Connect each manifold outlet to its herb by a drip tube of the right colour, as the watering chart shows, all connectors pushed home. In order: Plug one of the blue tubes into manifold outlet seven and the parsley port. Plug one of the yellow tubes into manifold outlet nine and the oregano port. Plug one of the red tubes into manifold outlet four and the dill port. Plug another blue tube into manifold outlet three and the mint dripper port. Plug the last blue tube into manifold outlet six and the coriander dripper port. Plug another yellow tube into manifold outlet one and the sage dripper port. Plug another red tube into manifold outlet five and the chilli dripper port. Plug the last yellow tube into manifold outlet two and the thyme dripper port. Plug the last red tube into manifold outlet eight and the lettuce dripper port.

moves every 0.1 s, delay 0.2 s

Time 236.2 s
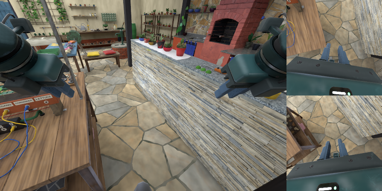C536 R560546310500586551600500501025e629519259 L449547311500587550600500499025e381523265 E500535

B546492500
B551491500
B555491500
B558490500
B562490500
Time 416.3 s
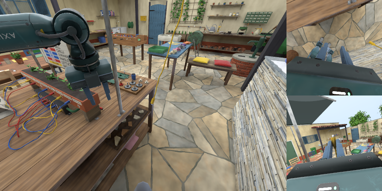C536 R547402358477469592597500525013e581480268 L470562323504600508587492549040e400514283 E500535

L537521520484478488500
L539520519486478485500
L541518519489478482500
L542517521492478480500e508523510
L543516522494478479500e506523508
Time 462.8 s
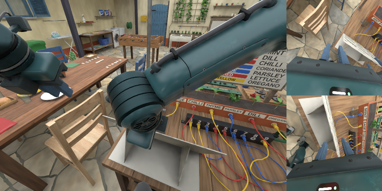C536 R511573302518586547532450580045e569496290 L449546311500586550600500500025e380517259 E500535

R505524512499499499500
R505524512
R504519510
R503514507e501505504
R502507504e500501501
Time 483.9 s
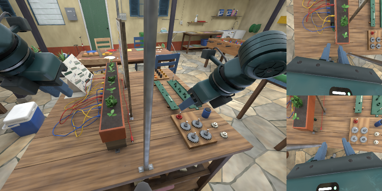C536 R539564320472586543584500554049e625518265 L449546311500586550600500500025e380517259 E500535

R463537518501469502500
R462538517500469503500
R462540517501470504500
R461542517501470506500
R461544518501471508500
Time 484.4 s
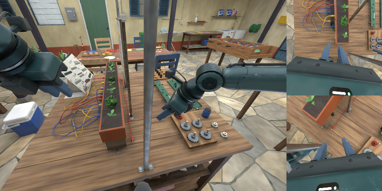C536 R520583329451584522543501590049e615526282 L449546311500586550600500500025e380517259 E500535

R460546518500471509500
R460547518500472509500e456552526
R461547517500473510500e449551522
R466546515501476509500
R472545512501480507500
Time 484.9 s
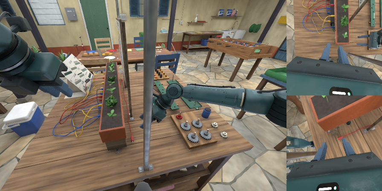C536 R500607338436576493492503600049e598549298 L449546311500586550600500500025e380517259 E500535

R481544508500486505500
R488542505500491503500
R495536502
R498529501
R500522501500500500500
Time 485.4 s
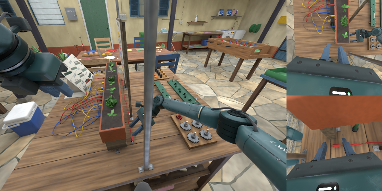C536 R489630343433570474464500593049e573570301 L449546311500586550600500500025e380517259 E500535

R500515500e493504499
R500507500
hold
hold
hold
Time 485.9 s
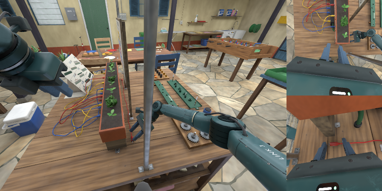C536 R489638343433570474464500593049e568575300 L449546311500586550600500500025e380517259 E500535

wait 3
R500501500500501500500
R500503499500503500500
R501505498500504500500
R501506498501504500500
R501506499501504500500
R501506499
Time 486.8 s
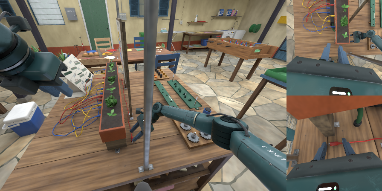C536 R489639342432570477468500595049e570575300 L449546311500586550600500500025e380517259 E500535

R500506500
R500506500
R499506500
R500506500
R500506500
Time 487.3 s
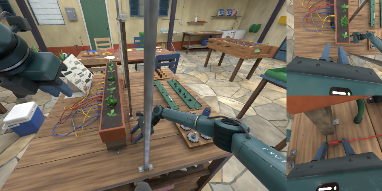C536 R489642342431570480471500596049e571577299 L449546311500586550600500500025e380517259 E500535

R500506500
R500506500
R500500500
hold
hold
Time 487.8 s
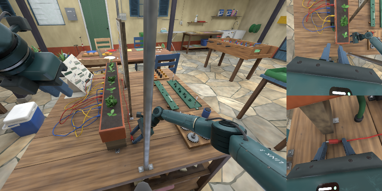C536 R489644343431569479471499596049e569579299 L449546311500586550600500500025e380517259 E500535

hold
hold
hold
R500500500500500500460
R500500500500500500460
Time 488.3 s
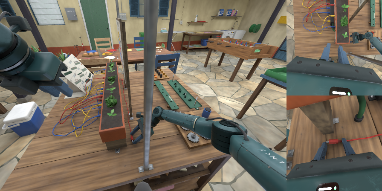C536 R489644342431570479471499596049e570578299 L449546311500586550600500500025e380517259 E500535

R500500500500500500460
R500501500500500500465
hold
hold
hold
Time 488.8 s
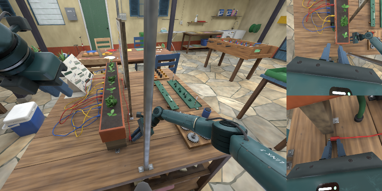C536 R489644342431570479471499596013e570578299 L449546311500586550600500500025e380517259 E500535

hold
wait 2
R500496502
R499491504
R496487507
R492488509
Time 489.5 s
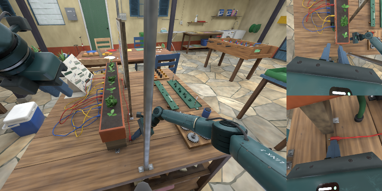C536 R489644342431570479471499596000e570578299 L449546311500586550600500500025e380517259 E500535

R486492509
R481497509
R481502508
R485505506
R492508503
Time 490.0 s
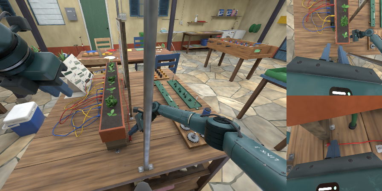C536 R484639347431570479471499596000e563576300 L449546311500586550600500500025e380517259 E500535

R497510501
R500510500
R500507500
hold
hold
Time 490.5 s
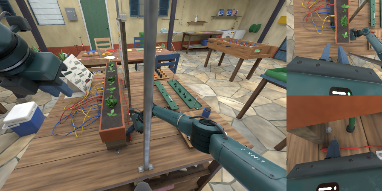C536 R480643348431570479471499596000e553578299 L449546311500586550600500500025e380517259 E500535

R500500500
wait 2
R504500500
R508500501
R514501501
R517501501
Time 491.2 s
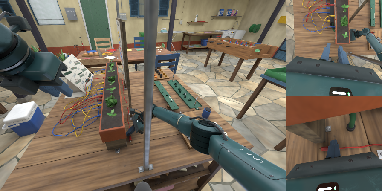C536 R481644348431570480471499596000e553578299 L449546311500586550600500500025e380517259 E500535

R519502501
R520502500
R522502497e525498501
R524502495
R526501492
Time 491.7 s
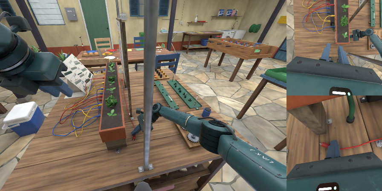C536 R489644349431570480471499596000e561579299 L449546311500586550600499500025e380517259 E500535

R527501491
R528502490
R527501490
R527501490
R526501490
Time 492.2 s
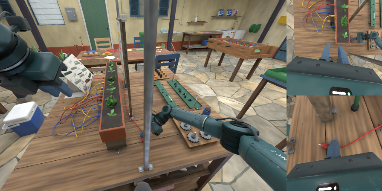C536 R503644345431570480471499596000e577578298 L449546311500586550600499500025e380517259 E500535

R522502492e521496494
R516502494
R509501496
hold
hold
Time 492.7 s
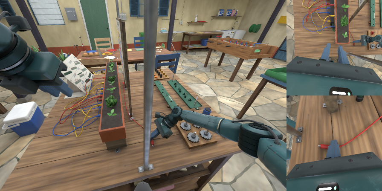C536 R513644341431570480471499596000e589577294 L449546311500586550600500500025e380517259 E500535

hold
hold
hold
hold
hold
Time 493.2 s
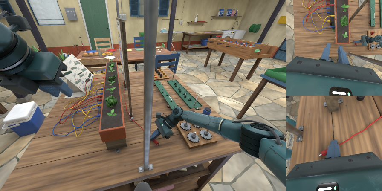C536 R514644341431570480471499596000e590577294 L449546311500586550600500500025e380517259 E500535

hold
hold
hold
hold
hold
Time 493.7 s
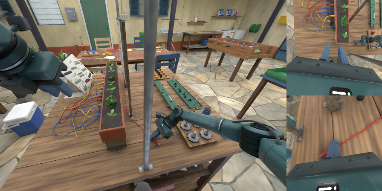C536 R514644341431570480471499596000e590577294 L449546311500586550600500500025e380517259 E500535

R500497500
R499492500
R499485501
R498479501500499499525
R498475500501496498500
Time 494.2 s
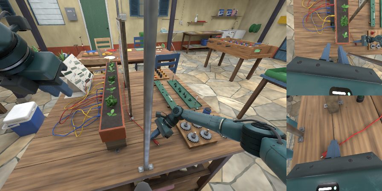C536 R513642341431570480471499596000e590576294 L449546311500586550600500500025e380517259 E500535

R499474499503492496500
R501476498505486494500
R502478497506480493500e489478512
R503481497508476491500e484477513
R505483497509475490500e483477513
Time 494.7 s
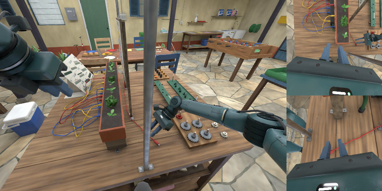C536 R513629340440575474456497590025e591569297 L449546311500586550600500500025e380517259 E500535

R506484497509474489500
R506484497508473489500
R505484497507473490500
R505488497506473492500
R505493497503473495500
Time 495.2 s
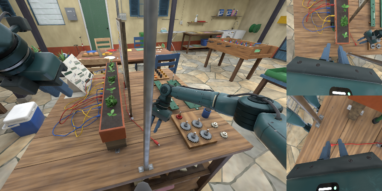C536 R516620338470589465420497560025e583557303 L449546311500586550600500500025e380517259 E500535

R505498497499473497500e479495504
R504503495495472499500e475500503
R504507495493472501500e472505503
R503512495493476501500
R503518496495480501500
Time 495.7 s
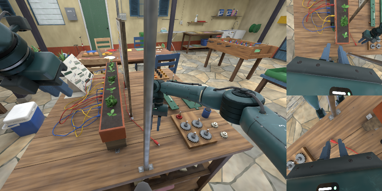C536 R518619336495590457401502515025e572554306 L449546311500586550600500500025e380517259 E500535

R502524498497486501500
R502529499498492500500
R501531499499497500500
R500528499
R500521500500500500500
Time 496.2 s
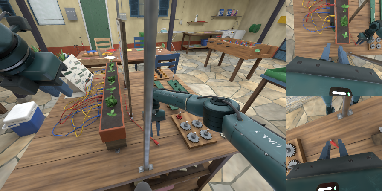C536 R519630335507586450401500487025e560561305 L449546311500586550600500500025e380517259 E500535

R500514501
hold
R500502500
hold
hold
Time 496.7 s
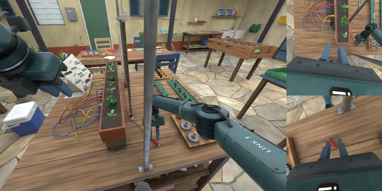C536 R519638335507586450401500487025e555566303 L449546311500586550600500500025e380517259 E500535

hold
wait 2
R502500502500495500505
R505501504500490500500
R506501506500488500500
R506501505500489500500
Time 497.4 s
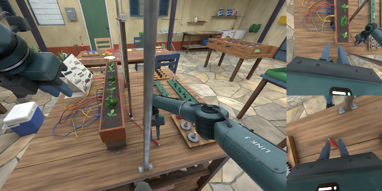C536 R520638336509586451401500483030e555566303 L449546311500586550600500500025e380517259 E500535

R504500503500493501500
hold
hold
hold
hold
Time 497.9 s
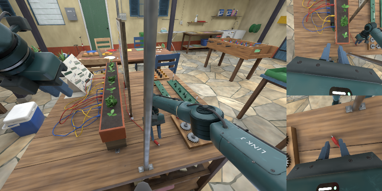C536 R522638337514587452404499471030e551567303 L449546311500586550600500500025e380517259 E500535

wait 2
R499505498500498499500
R499510497500497499500
R499512497500497499500
R500510499
R500508500
R500507500
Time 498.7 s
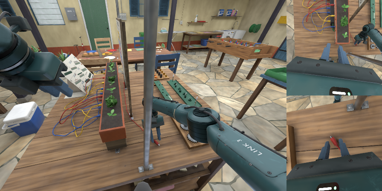C536 R522642336517586453406501467030e549568302 L449546311500586550600500500025e380517259 E500535

hold
hold
hold
R500500501500500500470
hold
hold
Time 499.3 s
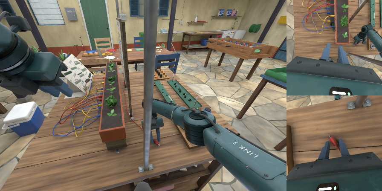C536 R522644336517586453406501467030e546570301 L449546311500586550600500500025e380517259 E500535

hold
hold
hold
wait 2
R502496499
R504490498
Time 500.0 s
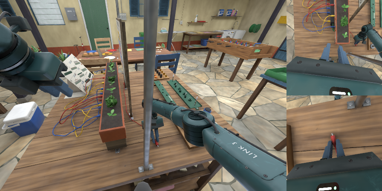C536 R522644337517586453406501467013e546570301 L449546311500586550600500500025e380517259 E500535

R506481497501501501500e531483511
R507473496500502501500e533478510
R510465494500507500500
R512461492500513500500
R514458490500522500500
